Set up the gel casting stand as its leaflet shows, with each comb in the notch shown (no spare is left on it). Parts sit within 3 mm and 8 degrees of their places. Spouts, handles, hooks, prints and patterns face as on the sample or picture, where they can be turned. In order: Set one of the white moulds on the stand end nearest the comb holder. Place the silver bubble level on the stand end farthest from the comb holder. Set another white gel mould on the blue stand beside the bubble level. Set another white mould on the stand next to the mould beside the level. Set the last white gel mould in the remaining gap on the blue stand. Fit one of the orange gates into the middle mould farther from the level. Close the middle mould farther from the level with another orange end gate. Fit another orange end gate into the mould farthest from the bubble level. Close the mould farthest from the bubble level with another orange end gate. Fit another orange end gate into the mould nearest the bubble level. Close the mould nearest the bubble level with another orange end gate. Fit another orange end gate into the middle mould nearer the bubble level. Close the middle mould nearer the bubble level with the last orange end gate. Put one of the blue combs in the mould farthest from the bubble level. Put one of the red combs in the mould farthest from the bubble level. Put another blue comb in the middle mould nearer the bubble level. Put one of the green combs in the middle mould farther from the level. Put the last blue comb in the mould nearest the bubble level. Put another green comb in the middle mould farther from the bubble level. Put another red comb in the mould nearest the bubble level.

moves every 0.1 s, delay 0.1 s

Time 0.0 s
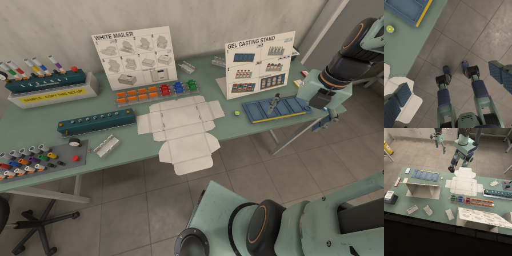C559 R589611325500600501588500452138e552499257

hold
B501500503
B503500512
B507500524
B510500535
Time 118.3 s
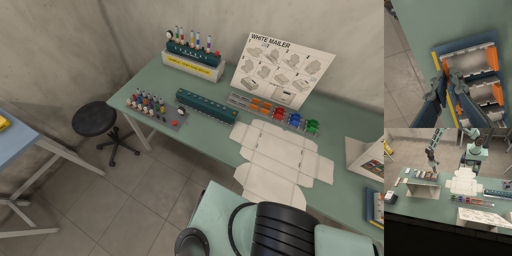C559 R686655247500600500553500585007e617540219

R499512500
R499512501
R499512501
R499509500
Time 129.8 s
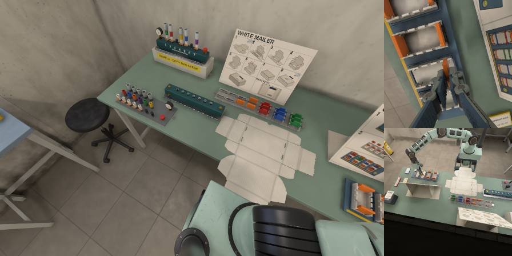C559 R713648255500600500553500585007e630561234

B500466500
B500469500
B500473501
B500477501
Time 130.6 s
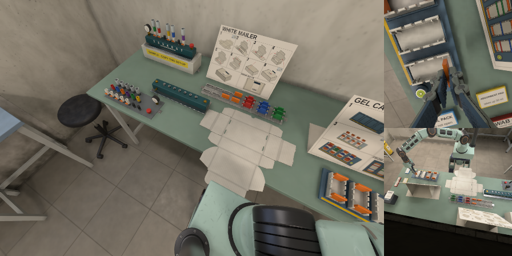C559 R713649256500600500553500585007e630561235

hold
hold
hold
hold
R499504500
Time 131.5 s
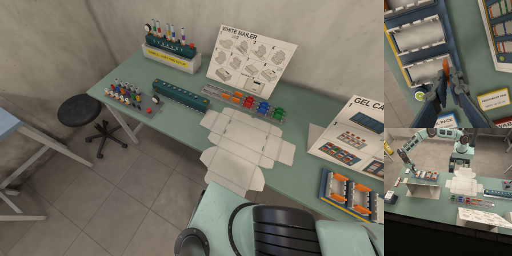C559 R712652256500600500553500585007e630562234

R500510500
R500509500
R500509500
R499511500
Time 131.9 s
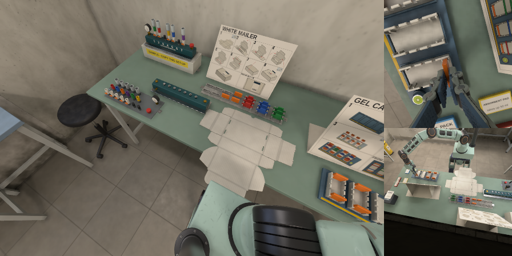C559 R713656256500600500553500585007e631564234

R499513500
R499514500
R499514500
R500510500
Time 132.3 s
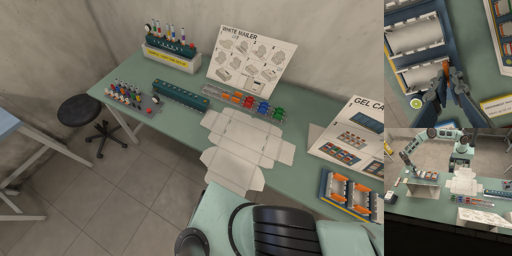C559 R713659256500600500553500585007e631565234

hold
hold
R500504500
R500502500500499500510
R500502500500499500509
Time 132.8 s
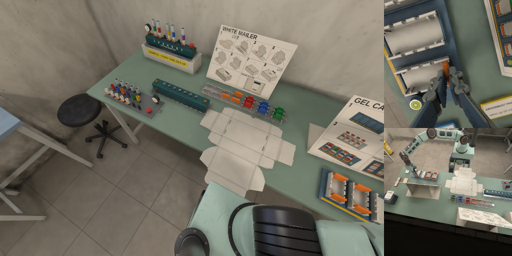C559 R713659256500600500553500585007e631566234

R500501500
hold
R500497500
R500489500
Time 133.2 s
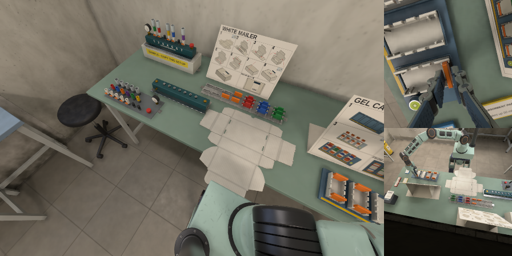C559 R712660256500600500552500585016e631565234

R498479501500500500508
R490472507
R480472515
R468481524
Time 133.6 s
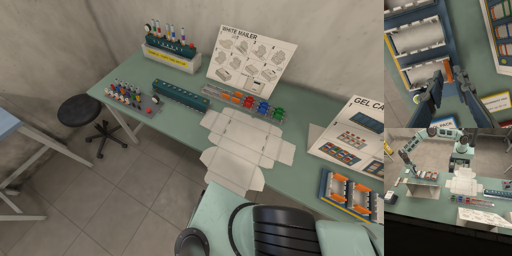C559 R711652257500600500552500585024e629560234

R460493529
R457499532
R456500533e485473504
R456500533e486477506
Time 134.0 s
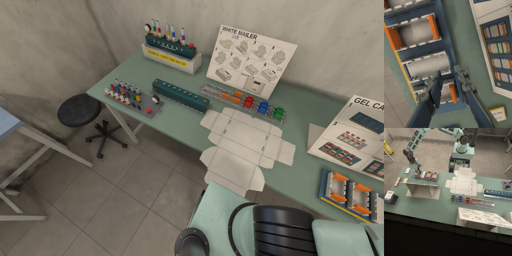C559 R695647269501600500552500585024e622543234

R457500531e487479509
R457499532
R456499533
R456500533
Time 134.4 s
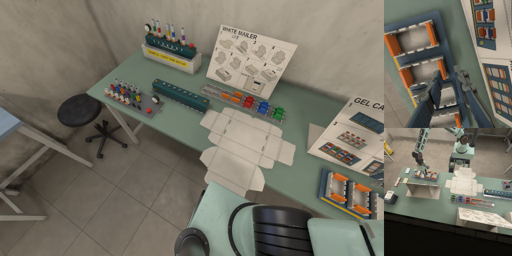C559 R674647285501600500552500585024e614531240

R458500532
R458500532
R457499533
R457499533500499501500
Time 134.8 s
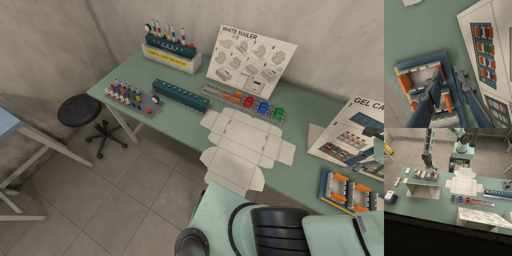C559 R655647300501600500552500585024e608524248

R459500533
R459500534
R459500536e491496521
R460500537e492499522
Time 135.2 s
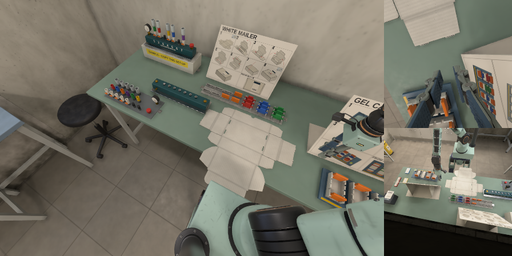C559 R636647315500600500551500586024e603521258

R462500536e492500523
R462500538e491501526
R462500539e491502527
R464500539500499500500e492505527
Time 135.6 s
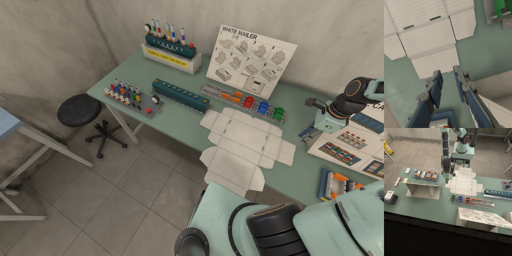C559 R621647330500600500551500586024e600521266

R465500539
R464500541
R465500540
R464500541
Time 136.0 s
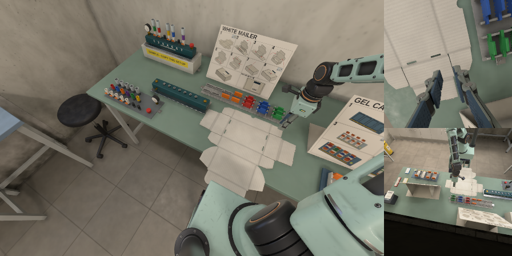C559 R606647347500600500550500586024e596524279

R465500541
R465501540
R465500540
R464500541
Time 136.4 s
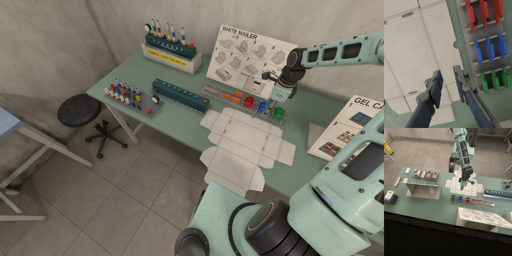C559 R590647365500600500550501586024e590529292

R464500541501499499500
R464501541
R465500540
R465500540e481526529
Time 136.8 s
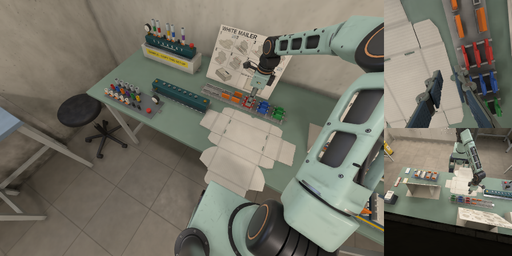C559 R574647383500600500550500587024e582536306

R464501541
R465506540
R467510537501499500500
R478517525
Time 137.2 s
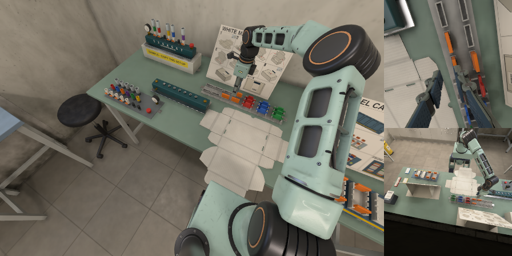C559 R559648400500600500550500587024e572549319

R490520512
R498514504
hold
R501500500
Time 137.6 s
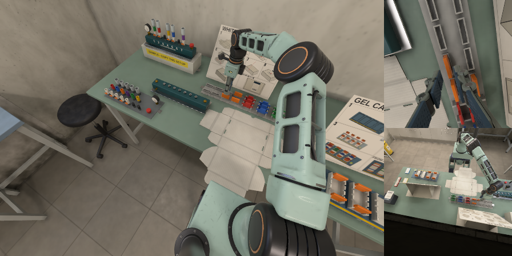C559 R552655407500600500549500587024e565559325

hold
R500501500
R499506500
R498512501
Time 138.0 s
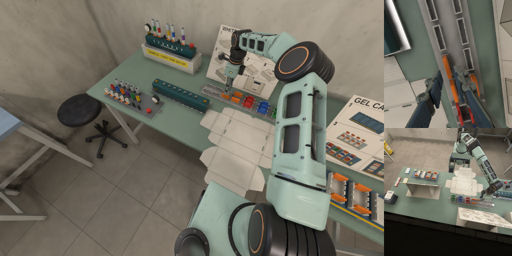C559 R552655407500600500549500587024e566559325

R498517501
R499517500
R500512500
R500506500
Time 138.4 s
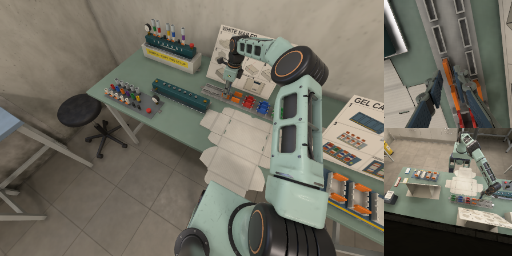C559 R552662408500600500549500587024e565563326

hold
hold
R500500500500500500476
R500500500
hold
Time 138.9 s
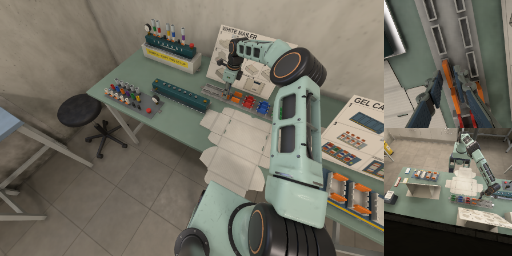C559 R552663408500600500549500587024e565563326

hold
hold
hold
hold
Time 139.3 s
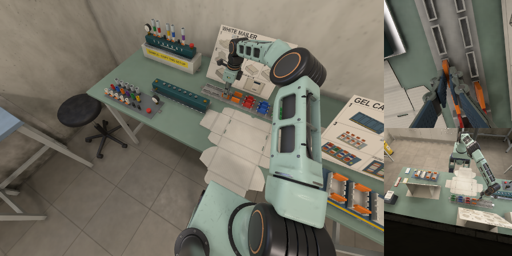C559 R552663408500600500549500587007e565563326

hold
R500488500
R502475498
R509464491500501500500
R517463481
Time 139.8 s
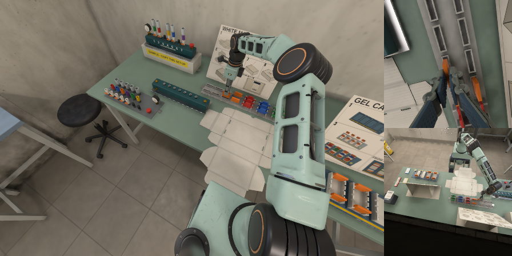C559 R553656407500600501549500587007e565560325

R526474469
R533489461
R537497458e531473471
R537499458
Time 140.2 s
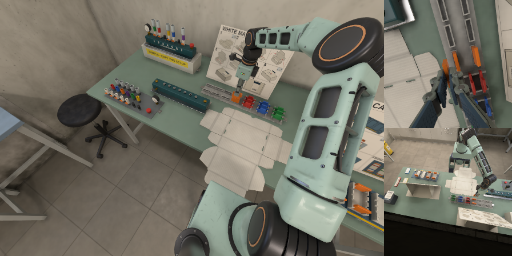C559 R565647393500600501550499587007e574543314

R536500459
R535500459
R536500458499501500500
R536500458
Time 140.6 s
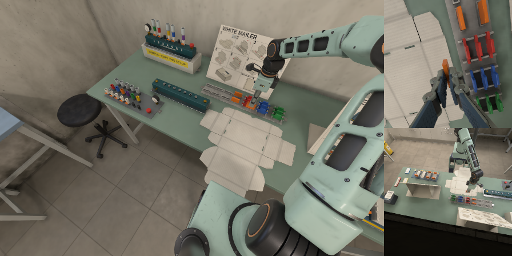C559 R582647373500600501550499586007e587531297

R537500458
R536499459499500501500
R536499458
R536500459
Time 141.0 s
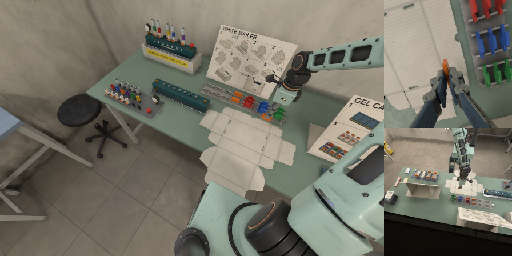C559 R596647356500600501550500586007e592526287

R535500459
R536500459e512493469
R536500458
R536500459500501500500
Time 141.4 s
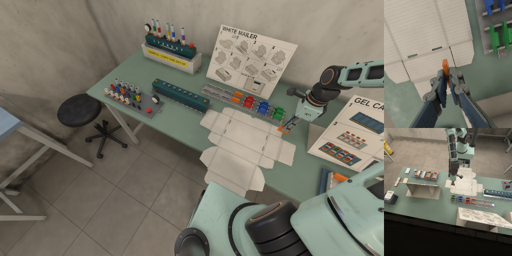C559 R614647336500600501550500586007e598521270

R536500459
R535500459
R535500459
R536500460
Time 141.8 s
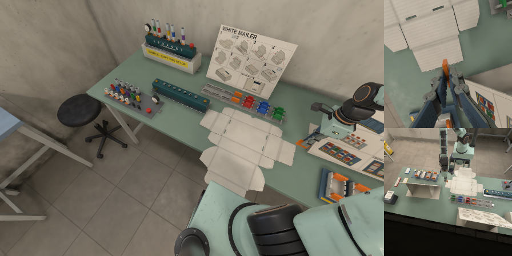C559 R628647320500600501551500586007e600520260

R537500459
R536500459
R535500459
R536500459
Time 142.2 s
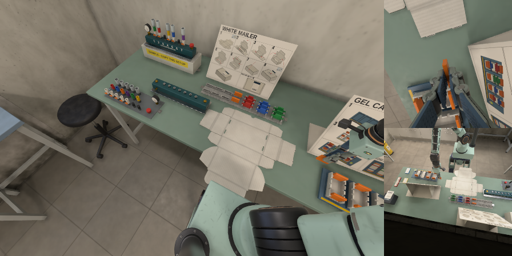C559 R644647301500600501551500586007e603520249

R536500459499501500500e510508475
R536500459
R537501458
R536501459
